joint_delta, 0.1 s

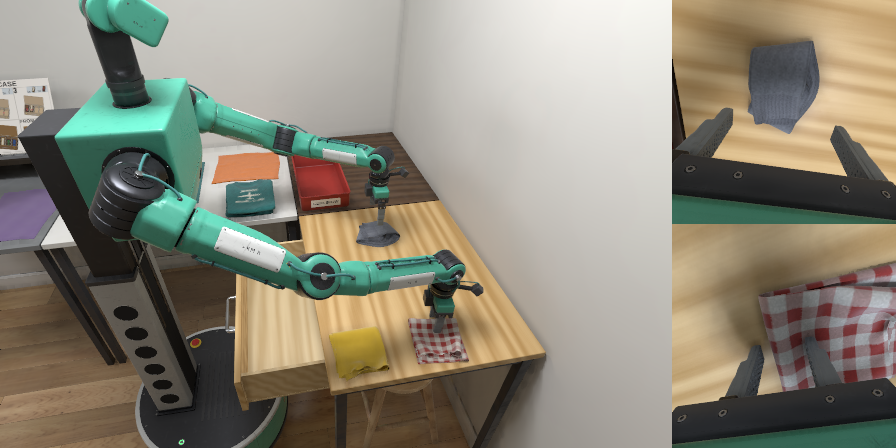R joints 57 8 -44 30 38 -80 22, 764 -240 814, -2 -5 -100, -16 -99 6, 47. L joints 55 23 -58 73 54 -95 38, 682 173 921, -1 1 -100, -2 -100 -1, 110. Torso joints 763. Base. Camera 369 -907 1739, 12 78 -62, 99 -16 -1

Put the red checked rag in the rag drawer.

R500500499486498511493488 L501498500496500501498500 B500500500
